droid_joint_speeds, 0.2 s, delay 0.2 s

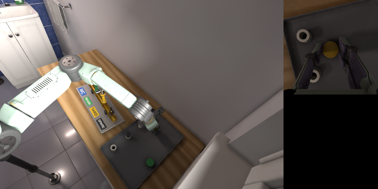R joints -28 100 91 104 104 77 -70, 782 -226 32, 43 -7 -90, -16 -99 0, 34. Torso joints 586. Base. Camera 460 -422 688, 46 47 -75, 78 -62 10

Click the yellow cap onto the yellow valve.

[-0.03, 0.16, -0.20, -0.02, -0.21, 0.15, 0.04, 1.00, 0.000, 0.000, 0.000, 0.00]
